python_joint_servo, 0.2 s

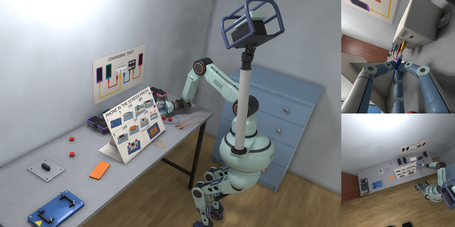R joints 12 54 104 109 84 19, 544 114 55, 52 85 -7, -15 1 -99, 4, tips 0 -13 146, 5 6 144, -7 6 145. Torso joints 229. Base. Camera -390 1551 1072, 41 -75 -51, -84 -54 11
arm.servo_j([0.207, 0.948, 1.822, 1.897, 1.467, 0.334])
arm.gripper.move(0.004)
arm.move_thumb(0.000, -0.013, 0.146)
arm.move_index(0.005, 0.006, 0.144)
arm.move_middle(-0.007, 0.006, 0.145)
torso.move(0.229)
base.move(0.000, 0.000, 0.000)

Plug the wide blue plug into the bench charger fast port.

arm.servo_j([0.208, 0.945, 1.826, 1.898, 1.465, 0.334])
arm.gripper.move(0.000)
arm.move_thumb(0.000, 0.001, 0.139)
arm.move_index(-0.005, -0.003, 0.136)
arm.move_middle(0.006, -0.004, 0.136)
